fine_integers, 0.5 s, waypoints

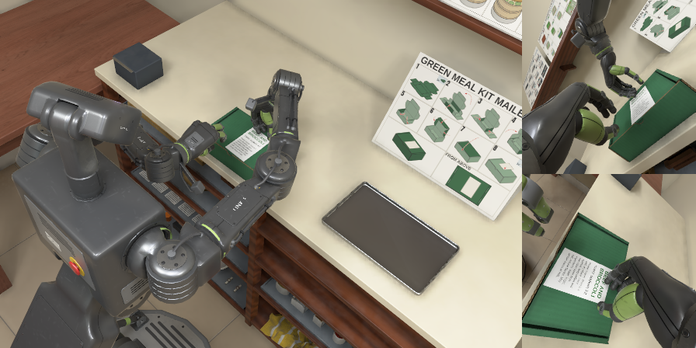R 593 40 943, -5 -24 -97, 19 95 -24, 32, tips 15 24 125, 20 74 126, 4 69 126, -12 70 122, -27 72 109. L 442 86 979, 63 25 -74, -78 12 -62, 18, tips 15 -31 125, 24 -64 125, 6 -64 125, -10 -40 66, -21 -39 60. Base. Camera -273 -686 2084, 50 42 -76, 68 -73 5
59291,3999,94285,-3102,-30815,3795,3215,1533,2414,12467,2034,7352,12607,399,6904,12553,-1223,6977,12194,-2718,7230,10917,44167,8637,97931,-16949,17444,-3568,1798,1459,-3056,12453,2398,-6351,12535,605,-6357,12502,-964,-4021,6567,-2106,-3938,5981,0,0,0

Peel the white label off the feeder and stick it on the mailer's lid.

58831,3975,93862,-3115,-30796,3766,2993,1548,2423,12468,2104,6979,12522,397,6921,12559,-1225,6974,12197,-2722,7231,10914,44118,8602,97951,-16946,17439,-3570,1862,1442,-3041,12454,2404,-6269,12538,603,-6362,12500,-969,-4019,6525,-2173,-3947,5932,-19,7,2
